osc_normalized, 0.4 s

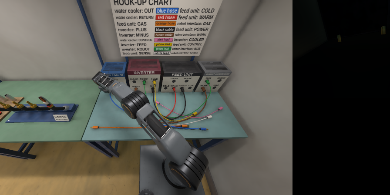R 582 438 66, 40 -1 -92, -3 -100 0, 15. Base. Camera 17 165 628, 65 -2 -76, -3 -100 0

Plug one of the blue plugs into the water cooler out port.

[-0.024, 0.014, -0.001, 0.000, 0.000, 0.000, 0.37, 0.000, 0.000, -0.002]
